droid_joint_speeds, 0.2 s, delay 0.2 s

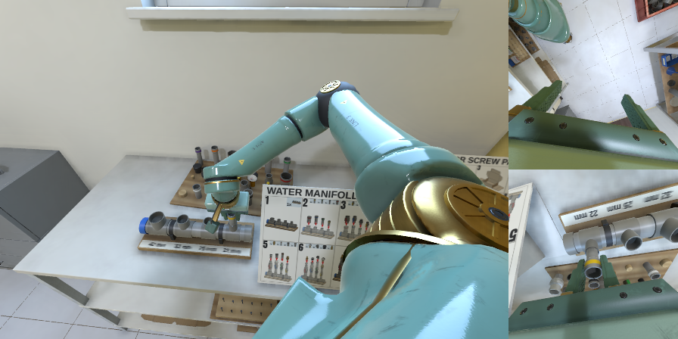R joints 99 51 -123 117 -139 83 -80, 418 -285 139, 16 -19 -97, 77 64 0, 26. L joints 125 10 63 92 7 136 15, 212 580 529, 0 0 -100, 0 100 0, 110. Torso joints 397. Base. Head -46 40. Camera 106 -61 643, 53 -55 -64, -72 -70 0

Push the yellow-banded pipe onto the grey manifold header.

[0.00, -0.02, 0.00, -0.02, 0.00, 0.02, 0.01, 0.64, 0.00, 0.00, 0.00, 0.00, 0.00, 0.00, 0.00, 0.00, 0.000, 0.000, 0.000, 0.00, 0.00, 0.00]
